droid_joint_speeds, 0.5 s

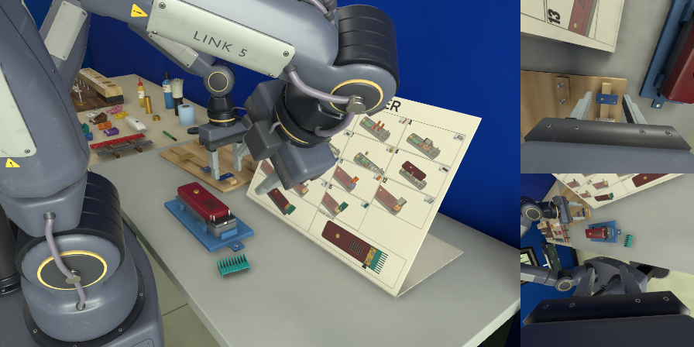R joints 15 -8 -15 112 20 89 -33, 282 -262 241, 0 71 -71, 0 -71 -71, 46. L joints -9 37 5 103 -31 49 132, 454 128 41, 0 1 -100, -99 -10 0, 56. Torso joints 533. Base. Camera 17 -665 469, 50 74 -44, 82 -57 -3

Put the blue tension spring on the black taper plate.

[0.00, 0.00, 0.00, 0.00, 0.00, 0.00, 0.00, 0.58, 0.02, 0.05, -0.01, 0.01, -0.01, -0.07, 0.00, 0.67, 0.000, 0.000, 0.000, 0.000]
